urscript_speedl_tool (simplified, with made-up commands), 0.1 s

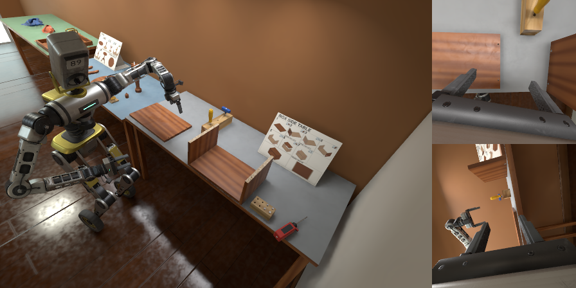R -430 990 914, 81 -1 59, 1 100 0, 60. L -181 793 1223, 20 97 14, 59 0 -81, 108. Base. Camera 1780, 6 66 75, 100 -9 0

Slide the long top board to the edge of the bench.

right: speedl(in_tool([0.000, 0.000, 0.000, 0.00, 0.00, 0.00]), a=5)
right: rq_move(116)
left: speedl(in_tool([0.000, 0.000, 0.000, 0.00, 0.00, 0.00]), a=5)
left: rq_move(4)
set_base([-0.249, -0.006, 0.22])
